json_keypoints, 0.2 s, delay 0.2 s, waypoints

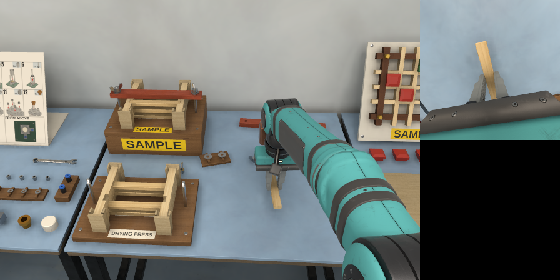R 520 0 55, 0 0 -100, 7 100 0, 19. Camera -200 213 802, 78 -5 -63, -8 -100 -2
{"arm": {"points": [519.1, 0.8, 175.1, 518.3, -19.0, 55.1, 520.9, 19.9, 55.0]}}

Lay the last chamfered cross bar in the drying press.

{"arm": {"points": [507.7, 111.4, 245.1, 514.3, 97.5, 125.0, 501.7, 125.8, 125.1]}}
